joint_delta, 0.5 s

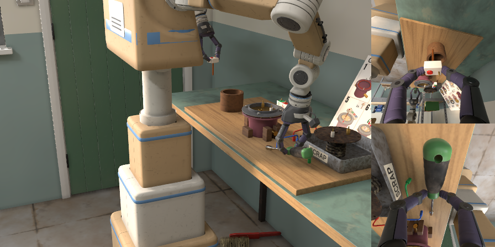R joints 85 66 -123 108 -48 -6 -52, 283 -382 72, 0 16 -99, -100 0 0, 21, tips 0 -19 146, 0 19 147. L joints 84 71 -91 123 -59 6 -23, 331 269 218, 13 -46 -88, 97 26 0, 31, tips 0 24 146, 0 -23 146. Torso joints 628. Base. Camera -442 -1405 591, 34 88 -34, 93 -37 -1

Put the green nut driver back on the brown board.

R454423488477492402559485t500508497i500488496 L500501500501500500500485t500488496i500516494 B500500500
